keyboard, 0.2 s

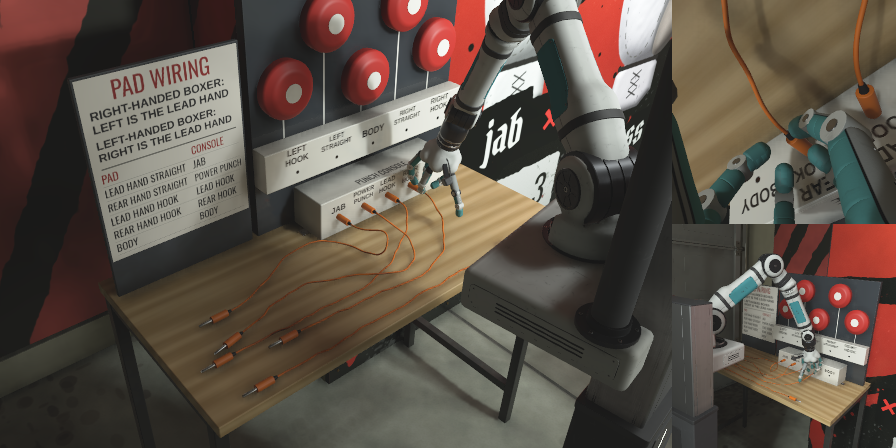R 243 865 1460, -22 94 27, -57 -34 74, 103, tips 0 -119 127, 19 -7 147, 18 25 147, -18 25 147, -20 -6 146. Base. Camera 942, 0 56 83, 100 -1 0

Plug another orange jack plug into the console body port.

> d23 r10 s20 k1 e10
